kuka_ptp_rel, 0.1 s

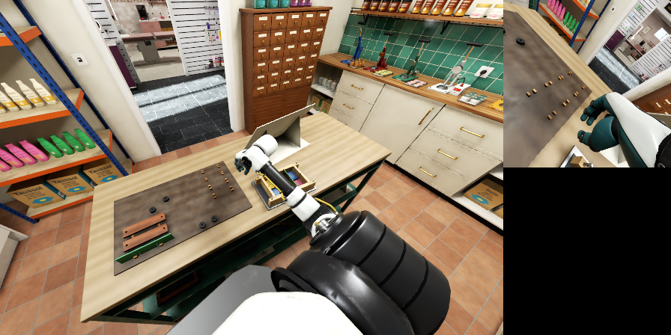R joints 10 33 107 33 -76 6, 487 -371 118, 1 1 -100, 100 7 1, 16, tips 15 31 125, 23 63 125, 6 62 125, -10 40 66, -22 39 59. Torso joints 429. Base. Head -40 46. Camera 54 -58 693, 53 -45 -72, -64 -77 0

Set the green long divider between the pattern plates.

PTP_REL {A1 2.13, A2 -6.98, A3 -1.34, A4 -10.00, A5 -1.95, A6 3.39}
GRIP(16.2)
